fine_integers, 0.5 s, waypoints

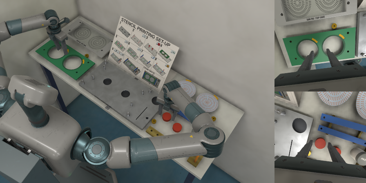R 525 -356 29, 0 0 -100, -1 -100 0, 68. L 612 407 91, 0 0 -100, -19 -98 0, 56. Base. Camera -203 -545 1339, 50 26 -83, 46 -89 0
52469,-35550,2927,-31410,232,-31,6806,61186,40717,9109,-31244,3002,-10,5620,0,0,0

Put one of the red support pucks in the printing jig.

52428,-35515,2870,-31411,230,-45,4106,61169,40724,9116,-31239,3000,-15,5620,-4,-13,3
